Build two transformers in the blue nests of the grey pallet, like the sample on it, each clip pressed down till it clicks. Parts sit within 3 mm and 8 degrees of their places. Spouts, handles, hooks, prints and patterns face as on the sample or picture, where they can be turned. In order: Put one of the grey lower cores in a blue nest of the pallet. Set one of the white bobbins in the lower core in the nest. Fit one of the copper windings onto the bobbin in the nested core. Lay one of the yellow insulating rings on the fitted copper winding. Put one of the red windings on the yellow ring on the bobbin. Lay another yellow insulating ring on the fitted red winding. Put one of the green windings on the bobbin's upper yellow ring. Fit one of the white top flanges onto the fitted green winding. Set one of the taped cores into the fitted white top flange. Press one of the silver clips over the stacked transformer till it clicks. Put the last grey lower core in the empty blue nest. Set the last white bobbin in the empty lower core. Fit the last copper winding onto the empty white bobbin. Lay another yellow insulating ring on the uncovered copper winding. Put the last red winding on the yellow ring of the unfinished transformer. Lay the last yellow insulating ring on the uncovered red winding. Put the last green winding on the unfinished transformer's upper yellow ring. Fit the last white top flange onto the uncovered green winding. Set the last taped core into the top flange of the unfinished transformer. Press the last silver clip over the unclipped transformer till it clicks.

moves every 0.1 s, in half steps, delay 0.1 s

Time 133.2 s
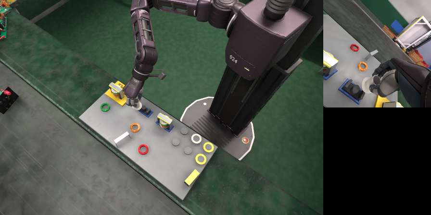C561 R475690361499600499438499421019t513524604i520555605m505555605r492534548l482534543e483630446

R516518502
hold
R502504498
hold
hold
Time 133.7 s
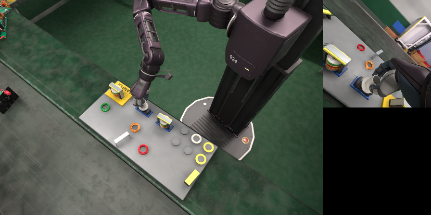C561 R480693362500600499439499421019t513524604i520555605m505555605r491535547l482535543e483631446

R500504500500500498500
R500508502498500496500
R500510502
R502512500
R502516498
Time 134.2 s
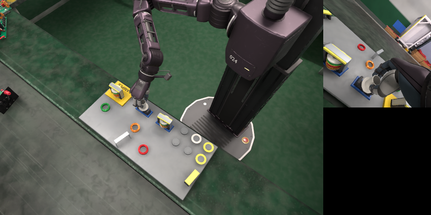C561 R479695362502600498439500421019t513524604i520555605m505555605r491535547l482535543e484632446

R502518498
R502518500
R502518500
R502514500
R502510500
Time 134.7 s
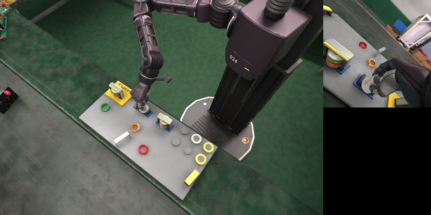C561 R480699362502600498439500421019t513524604i520555605m505555605r491535547l482535543e483634445

hold
hold
hold
Rt500508498i499496499m500496499
R502500498t501500500i500499500m500499500
Rt500498500i500502500m500502500
